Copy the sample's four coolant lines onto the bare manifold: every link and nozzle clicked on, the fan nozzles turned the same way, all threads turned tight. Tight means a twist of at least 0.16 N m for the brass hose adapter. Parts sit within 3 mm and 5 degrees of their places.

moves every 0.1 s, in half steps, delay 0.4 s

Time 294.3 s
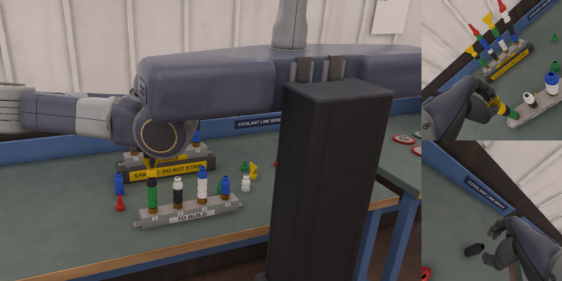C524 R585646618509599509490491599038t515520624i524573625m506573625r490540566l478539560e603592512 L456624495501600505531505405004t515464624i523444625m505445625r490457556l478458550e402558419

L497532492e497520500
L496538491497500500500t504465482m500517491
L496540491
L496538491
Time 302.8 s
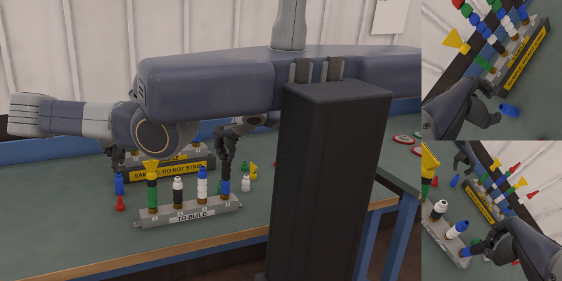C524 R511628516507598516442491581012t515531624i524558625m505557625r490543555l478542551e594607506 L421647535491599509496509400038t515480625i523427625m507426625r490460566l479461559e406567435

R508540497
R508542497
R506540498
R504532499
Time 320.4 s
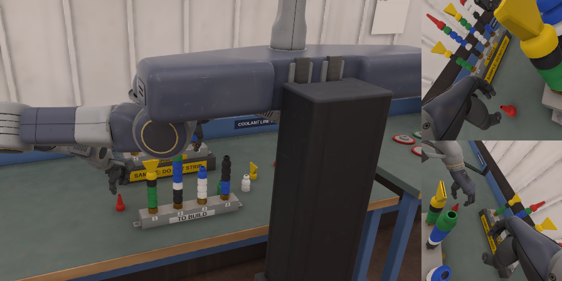C524 R485629532495599511408491538038t515520624i524573626m506573626r490541565l478539558e586603511 L426654512491598516469512406038t515480624i524427625m507427625r490460566l478461559e402566416

R567556502502484499500
R539544500502490499500
R516532498
R505520497
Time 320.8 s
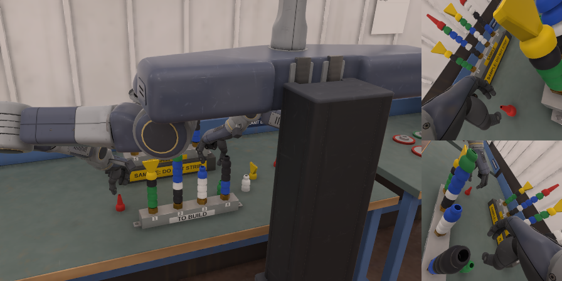C524 R504644536493599511403491521038t515520624i524573626m506573626r490541566l479539559e604610499 L427654512491598516469512406038t515480624i524427625m507427625r490460566l478461559e402566416

R503510498
R504504499
hold
hold
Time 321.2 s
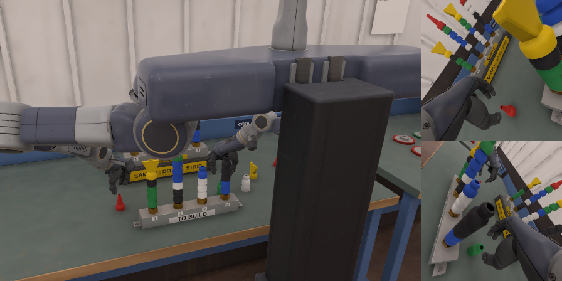C524 R509652536493599511402491517038t515520624i524573626m506573626r490541566l479539559e608612494 L427654512491598516469512406038t515480624i524427625m507427625r490460566l478461559e402566416

hold
hold
hold
R499498498
hold
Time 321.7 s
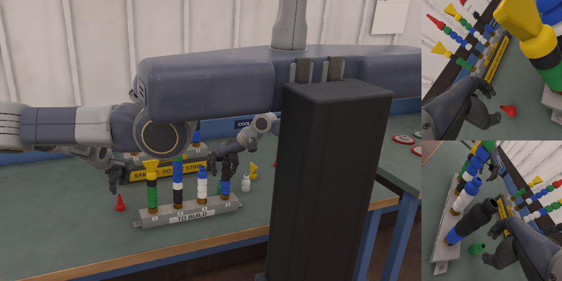C524 R510653536493599511402491517038t515520624i524573626m506573626r490541566l479539559e608613494 L427654512491598516469512406038t515480624i524427625m507427625r490460566l478461559e402566416

R499498498
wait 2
R502514499500498500500t500504500i500494500m500495500
R500528497t500505500i500493500
R500536497i500493500m500494500
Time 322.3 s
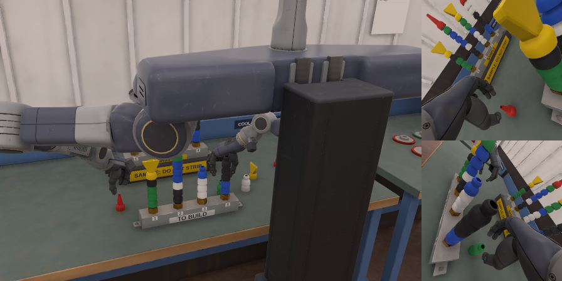C524 R509653536493599511402491517038t515520624i524573626m506573626r490541566l479539559e607613494 L427654512491598516469512406038t515480624i524427625m507427625r490460566l478461559e402566416

R502536499t500504500i500493500m500494500
R502528499t500504500i500493500m500494500
R502516499t500504500i500493499m500494500
Rt500504500i500493499m500494500
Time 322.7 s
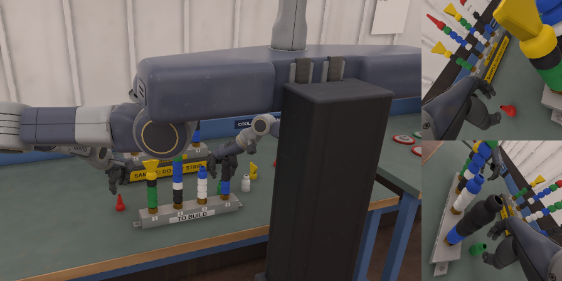C524 R509657536493599511402492516029t515524624i524568626m506569626r490541566l479539559e607614493 L427654512491598516469512406038t515480624i524427625m507427625r490460566l478461559e402566416

Rt500504500i500493500m500494500
Rt500499500i499499500m500494500
R502500499m500494500
Rt501509498i499495498m500497498
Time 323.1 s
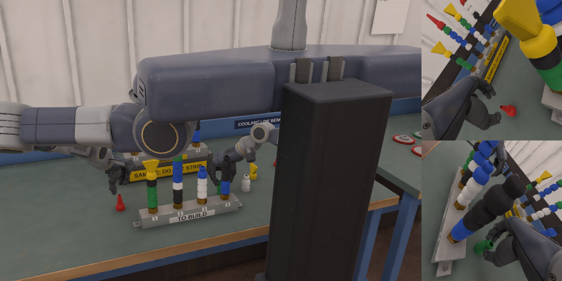C524 R509662536493599511402491516018t515528624i524560626m506562626r490541566l479539559e606616491 L427654512491598516469512406038t515480624i524427625m507427625r490460566l478461559e402566416

Rt501518495i499492497m500496496r500500497l500500497 L502498499
Rt501520494i499491497m500496496
Rt501516496m499494497
Rr499500497l501501498
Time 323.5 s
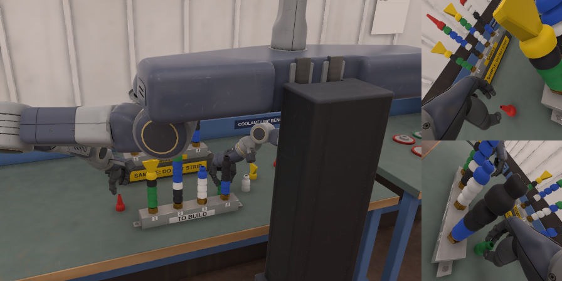C524 R509662536493599511402492516016t515526625i523558626m506557626r490541566l479539559e606616491 L427654512491598516469512406038t515480624i524427625m507427625r490460566l478461559e402566416

R502496499l501501498
R502478499m500493497r500500497l501501498e504486512
R499454498t502514496r500500497l500500498
R493430497500502500500
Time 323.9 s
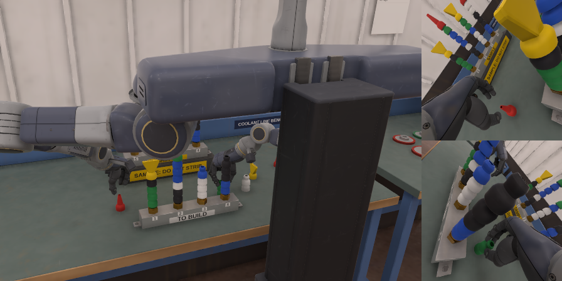C524 R509662536493599511402492516013t514529624i524557625m506558625r491541563l479539557e606616491 L426654512491598516469512406038t515480624i524427625m507427625r490460566l478461559e402566416

R483412497500506500500r500501497l500500498
R457404494502516499500
R430406488502526499500e441464561
R416410474500536500500t503516496i497491497r500501498l500501499e419466562
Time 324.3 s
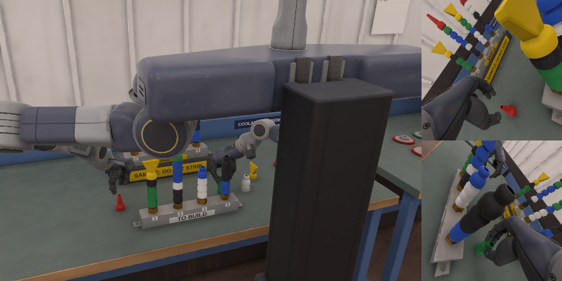C524 R508655536493599511402492516013t515530624i524557625m506558625r490541559l479540554e607612495 L426654512491598516469512406038t515480624i524427625m507427625r490460566l478461559e402566416

R418416457500546500500t503515496e405470552
R449420431501550502500i498491497r499501499l500501499
R487426409501550502500t502516495i498490496m500492496r499501499
R518442407500544503500t502518494i498489496
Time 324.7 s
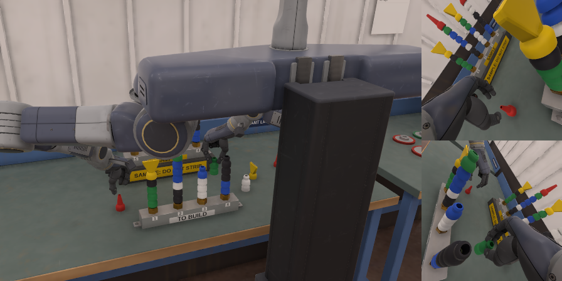C524 R497635535496599512405492531013t515530624i524557625m506558625r490541557l479540552e595605507 L427654512491598516469512406038t515480624i524427625m507427625r490460566l478461559e402566416

R531462419500536503500t502520493i497488495m499491495e453492506
R526492447500522500500
R514514475499508498500
R509518491t502517495i498490496m500493497
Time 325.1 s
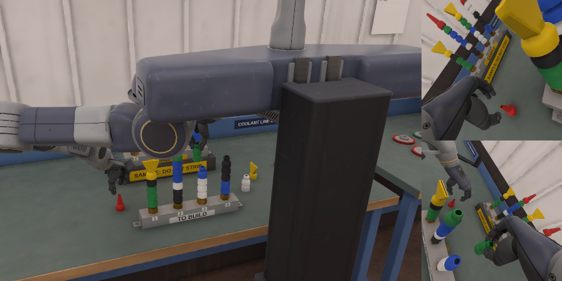C524 R488618519500599514422491562013t516530625i524557626m506558625r490543556l478542551e578602512 L426654512491598516469512406038t515480624i524427625m507427625r490460566l478461559e402566416

R505510497499502498500t501514496i499491497m500494498
R505504497
hold
R503500498m500494497
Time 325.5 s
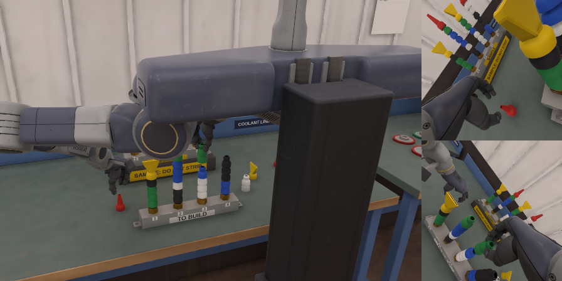C524 R492617509501599514432491572012t516530624i523557626m505558625r490543556l478542551e575602512 L426654512491598516469512406038t515480624i524427625m507427625r490460566l478461559e402566416

hold
R502500499
hold
hold
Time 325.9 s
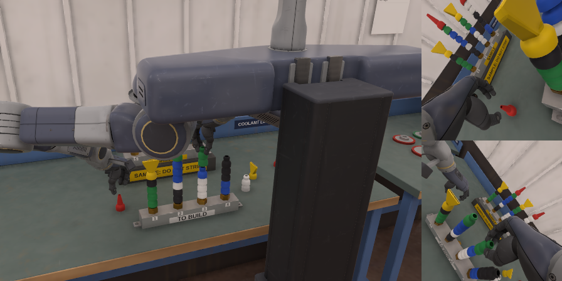C524 R492618509502599513432491573012t516530624i525557626m506558626r490543556l478542551e574603512 L426654512491598516469512406038t515480624i524427625m507427625r490460566l478461559e402566416

R503504500497500502500
R503508500495500506500
R504510499496500505500
R504512499
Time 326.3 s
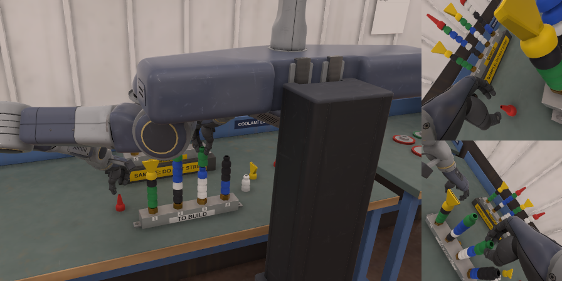C524 R492618509502599513432491573012t516530624i525557626m506558625r490543556l478542551e574603512 L426654512491598516469512406038t515480624i524427625m507427625r490460566l478461559e402566416

R502514499
R503516498
R503516498
R506516498i497490496
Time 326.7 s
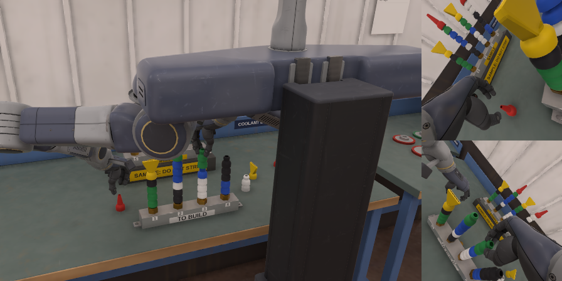C524 R492620509499599511432492573012t516530624i525557626m506558625r490543556l478542551e577605510 L426654512491598516469512406038t515480624i524427625m507427625r490460566l478461559e402566416

R508524497t502516495i497489496m500493497
R508530497t502518494i497488495m500492497
R508536497t502520494i498489496m500490496
R508542497
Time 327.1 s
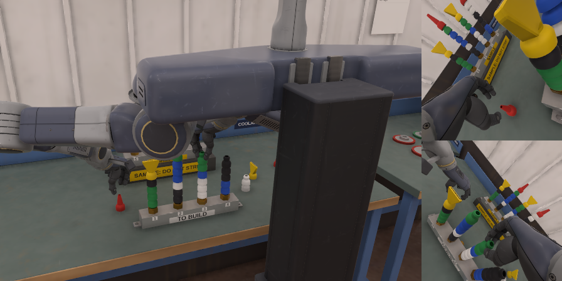C524 R492622509498599511433491573012t515530624i524557626m506558625r490543556l478542551e578607509 L426654512491598516469512406038t515480624i524427625m507427625r490460566l478461559e402566416

Rt502520494
hold
R506530498e506502498
R503520498
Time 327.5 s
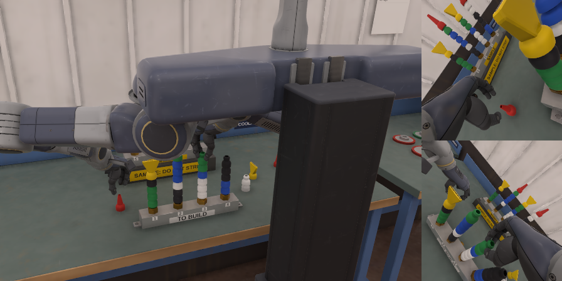C524 R493623509497599513433488573013t515530624i525557626m506559625r490543556l478542551e580608508 L426654512491598516470512406038t515480624i524427625m507427625r490460566l478461559e402566416

R503512498
R503506498
R502504496
hold
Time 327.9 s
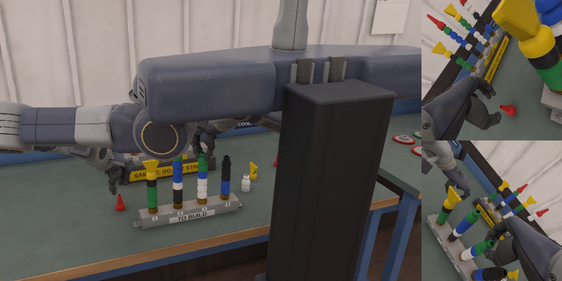C524 R492623509498599512433490573013t515530624i525557626m506559625r490543556l478542551e579607509 L426654512491598516469512406038t515480624i524427625m507427625r490460566l478461559e402566416

hold
hold
Rt501515496i497492497m499492496 L503522498t500497500i500504500m500504500
Rt500505499i499497499m500497499 L505544497t500496500
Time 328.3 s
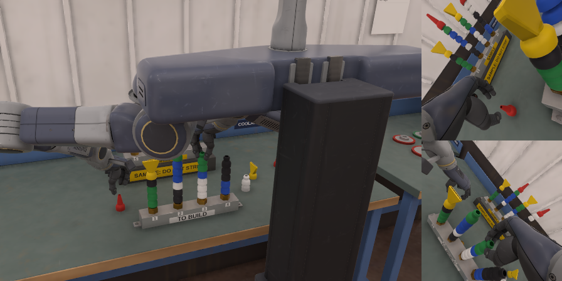C524 R492623509499599511433491573012t515530624i525557626m506559626r490543556l478542551e578607509 L426654512491598516469512406038t515480624i524427625m507427625r490460566l478461559e402566416

R503506498t500499500i500501500m500501500 L505554497500502500500i500505500m500504500
Rt500498500i501502500m500502500 L503552498t500497500i500505500m500504500
Rt500497500i500503500m500504500 L503538500t500497500m500504500
R503500498t500496500i500504500m500505500 L502522499i500505500m500504500
R503478498t501491500i500513499m500512500r500499504l500499501 L502510499t500497500i500505500m500504500
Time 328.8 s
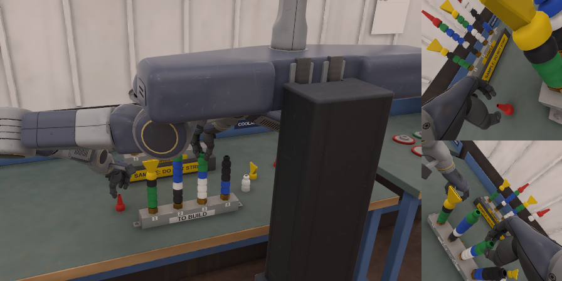C524 R492623509499599511433491573013t515529624i525557626m506559626r490543556l478542551e578607509 L427660512491598516469512406032t515477624i524430625m506430625r490460566l478461559e403572417

R504454499500502500500i499513499m500509500l501498505 Lt500497500i500505500m500504500
R511440509500510500500t500498500i499508499r500498507l500499504 L503498498t500497500i500505500m500504500
R522442524498522501500t500502500i499501500m500501499r500500504l500499503e483466522 Lt499497500i500505500m500504500
R541474547498544501500r500500504l500500502 Lt499497500i500505500m500505500
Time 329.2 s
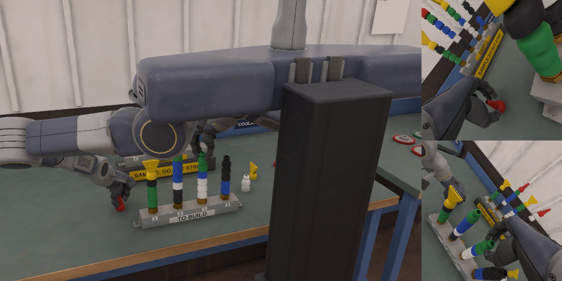C524 R493623509499599511433492573021t515526624i525561626m506563626r490543556l478542551e578606509 L427668512491598516469512406024t515474624i524435625m506435625r490460566l478461559e404576418

R556512568498564501500m500499500r500500502 Lt500496500i500505500m500505500
R564536577498570501500r500500502l501500502 Lt500501500i499500500m500505500
R565544579498572501500r500500502e524520486 Lt501496499i499502499m500501499
R565546579500572503500r500500502l500500502e520518486 Lt501489497i499505498m499503498r500499498l501500498
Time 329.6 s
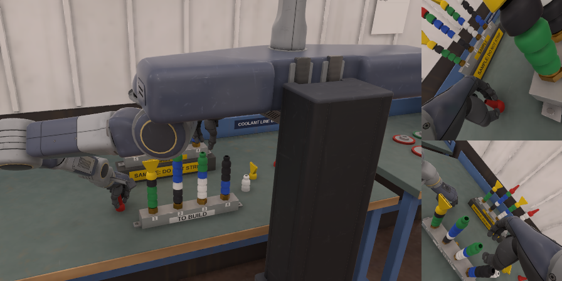C524 R496611513500599510443492581034t515522624i524571625m506571625r490541562l478540555e575601513 L427668512491598516469512406016t515471624i524441625m506440625r490460566l478461559e404576418

R564548577500572503500l500500502e515520487 L503496498t502482495i499508497m499505497r500500497
R564550577501572502500r500499501e513504498 L503478498t501487497i499506498m500505498l501500497
R564552577501572502500e514484510 L503456500t501488497i498507498m500506498r500500497
R565552579501572502500e506486508 L506430501t501488497m500507497r500500497l500500498
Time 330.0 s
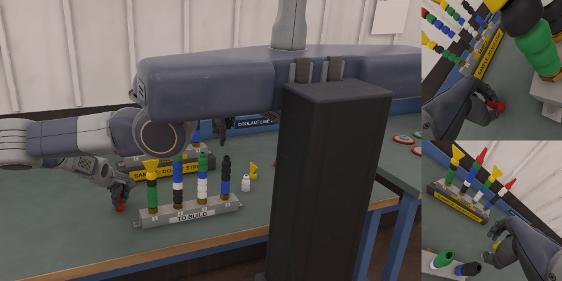C524 R509619530503600507493493600032t515523624i524570625m506570625r490541565l479540558e579605510 L427668512491598516469512406014t515472624i523443625m507443625r490460566l478461559e404576418

R564554577502572503500e493500500 L508410501500498500500r500500497l500500498
R563556575502572503500l501499500e482504498 L521396509500496500500t501487496i499507497r500500497l500500498
R561558572502568503500e474500501 L538390520500494500500t501486496l501499498
R551558562501556502500 L556396531500488500500r500499497l500499498
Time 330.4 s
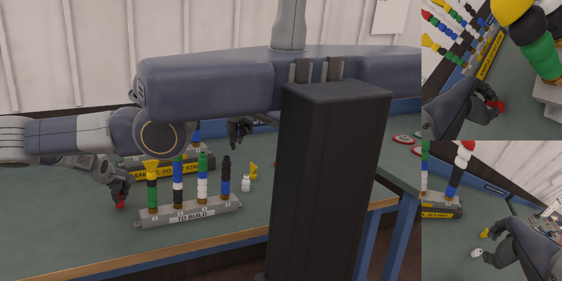C524 R524630548505600504547494588032t515523624i524570625m506570625r490540566l478540559e582605510 L427661512491598516469512406011t515469624i524444625m506442625r490460563l479461556e403570416

R538554547501542502500 L573406537500486500500t501485495l500499498e503484542
R523540525503524500500 L585412533500484500500t502484495i498507498m499508496r500499498l500499498e508484563
R510526508503510500500 L592416523500480500500t502483495r500499498e511480571
R502516499 L594418502500478500500i498508497m500509495l500499499e514476568
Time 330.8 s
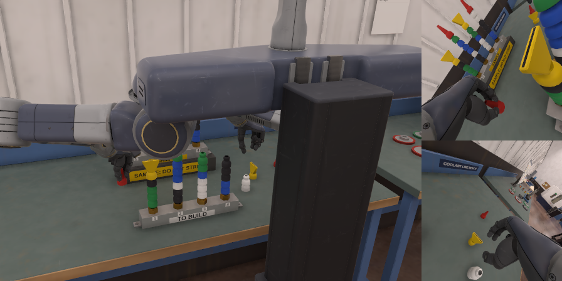C524 R537643564505600502585495552032t515523624i524570625m506570625r490540566l479539559e578605510 L432638515490598516473512405010t515469624i524445625m506442625r490460559l479460554e402562416

R502512496 L594424478502478499500r499499499e515474560
L587430451502478499500r499498499e517466549
R502500499 L578436433500478500500e522456545
L566452427497480500500e522460541
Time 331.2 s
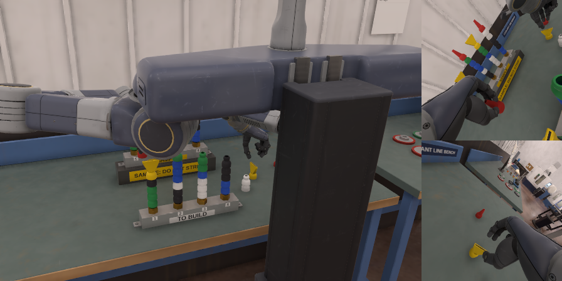C524 R541652569505600502593495537032t515523624i524570625m506570625r490540566l479539559e575605509 L451619521488598514486512402010t515468624i524445625m505442625r490459557l479459552e404557429

L553470433499484498500e521470537
L532498458499490498500
L513518481
L503520493
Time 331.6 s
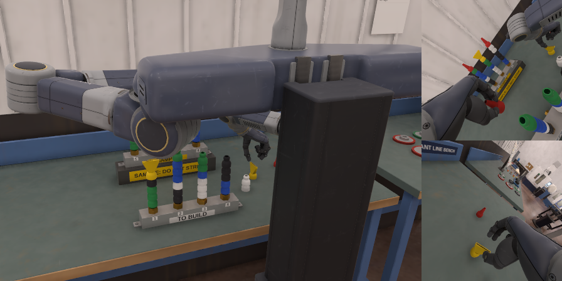C524 R541653569505600503593495537032t515523624i524570625m506570625r490540566l479539559e575606509 L469604510486598513502513401010t515469624i524445625m507442625r490457556l478458551e408548439

L499512496498500501500
L502506496
hold
hold
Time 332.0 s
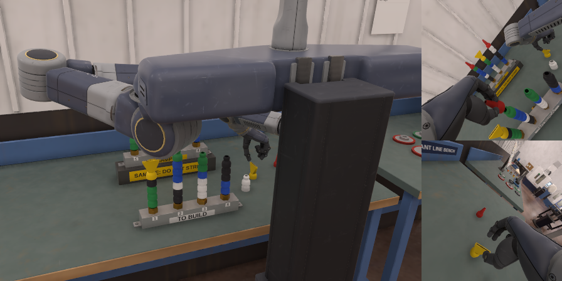C524 R541653569505600503593495537032t515523624i524570625m506570625r490540566l479539559e575606509 L475604502486598511508513401010t515469624i524445625m507442625r490457556l478458551e410548443

hold
hold
hold
L500500497
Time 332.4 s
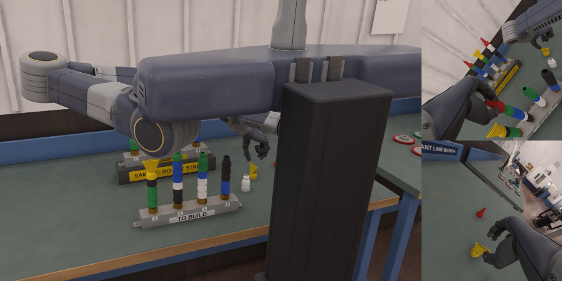C524 R541653569505600503593495537032t515523624i524570625m506570625r490540566l479539559e575606509 L475606502485598511508512401010t515469624i524445625m507442625r490457556l478458551e410548444

L498500497
hold
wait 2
L500506497502500499500
L499512498
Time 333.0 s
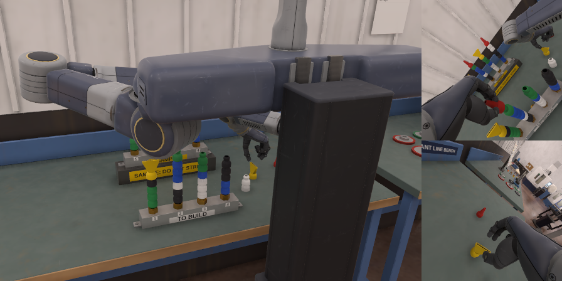C524 R541653569505600503593495537032t515523624i524570625m506570625r490540566l479539559e575606509 L474606502485598511508512401010t515469624i524445625m507442625r490457556l478458551e410548443

L499514498
L502514499
L502514499t503482494
L500514497
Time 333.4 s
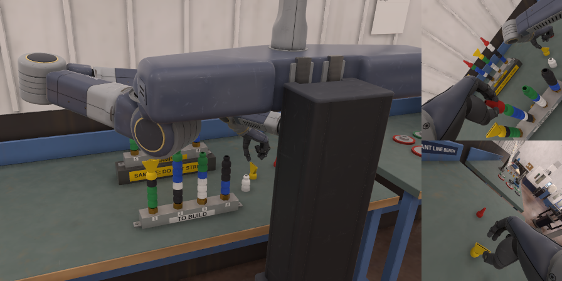C524 R541653569505600503593495537032t515523624i524570625m506570625r490540566l479539559e575606509 L474607502486598511508512401010t515469624i524445625m507442625r490457556l478458551e410550443

L499520496
L497526495
L495532493e496510498
L495536493
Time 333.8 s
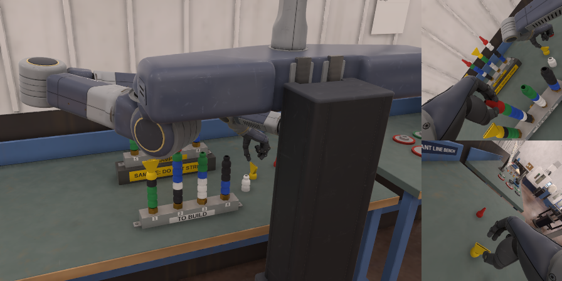C524 R541653569505600503593495537032t515523624i524570625m506570625r490540566l479539559e575606509 L474609502486598512508513401010t514468624i524445625m507442625r490457556l478458551e410551443

L495538493
L496544491
L494544492
L493540493t504485495m499512496
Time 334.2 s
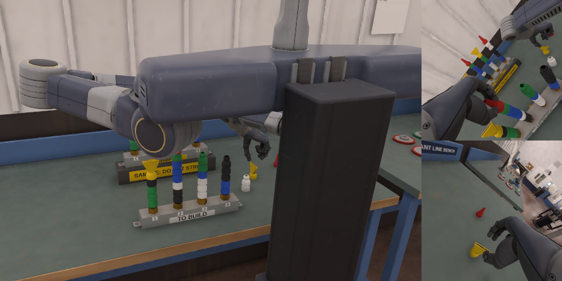C524 R541653569505600503593495537032t515523624i524570625m506570625r490540566l479539559e575606509 L474611502486598514508515401010t514467623i524444625m507440625r490457556l478458551e409552443

L494530495t504488497i498508497m499511496
L497520495t504494499i498506498m499509497r500500501
L498510497t504497500i499504499m500507498r500501502l501501502
L498504497r500501503l501501503
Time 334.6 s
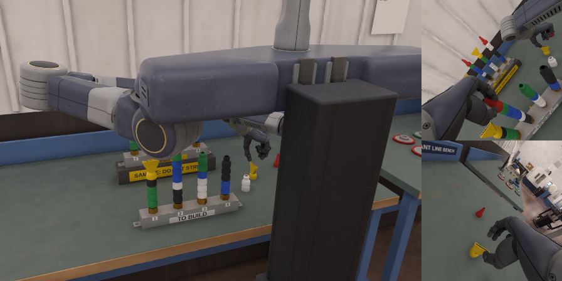C524 R542653569504600503593495537032t515523624i524570625m506570625r490540566l479539559e575606509 L474611502485598515508516402011t512466623i524443625m507438625r490457556l478458551e409553443

L499504496r500501503l501501503
hold
hold
Lt502494499r500501501l500501501
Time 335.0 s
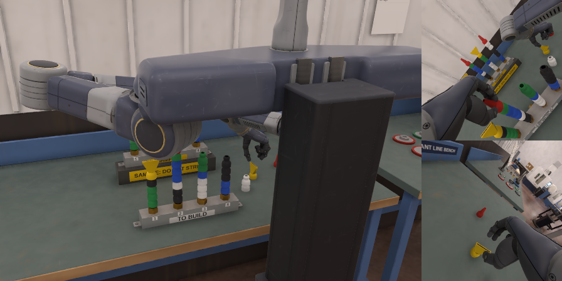C524 R541653569505600503593495538032t515523624i524570625m506570625r490540566l479539559e575606510 L474611502486598512508513401011t512468623i524444625m507439626r490458558l479459553e410552443

hold
L500502497
L500496497
L500494497e499492498
L499494498m499504499r500500501e502492499
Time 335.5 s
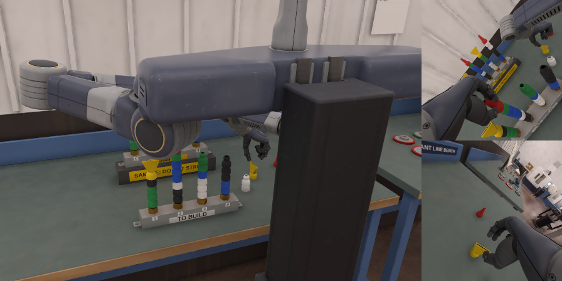C524 R541653569505600503593495537032t515523624i524570625m506570625r490540566l479539559e575606509 L474611502486598512508513401011t513468624i524444625m507440626r490459560l478460555e410552443

Lt501492498e499496498
L500498497t501491498m499505499r500499500
Lt501490498i499505499m500506498r500499499l501499499
Lt501489497i499506498m500507497r500499498
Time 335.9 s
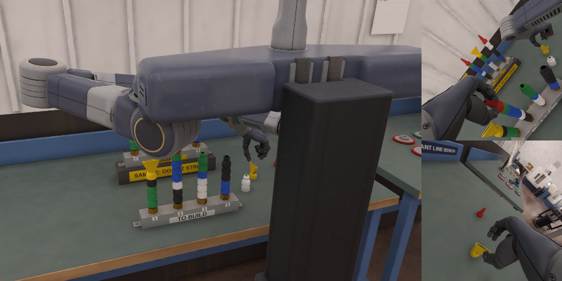C524 R541653569505600503593495537032t515523624i524570625m506570625r490540566l479539559e575606509 L474610502486598511508512401011t513469624i524444625m507440626r490459561l478460555e410551443

Lt501487497i498507498m500508497l500499498
Lt501486496i498507498m500509497r500500498
Lt501485495m500510496
Lt501484494i498508497r500499498l500500499
